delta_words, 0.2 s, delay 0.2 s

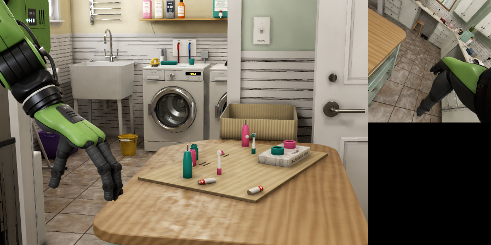R -165 264 819, -1 100 0, 93 1 -36, 96, tips 15 -12 123, 21 106 124, 4 106 125, -13 107 122. Base. Camera 1292, 0 19 98, 100 1 0

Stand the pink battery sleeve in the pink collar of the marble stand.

R left 12 up 7 away 5 tipright 1 B450500500
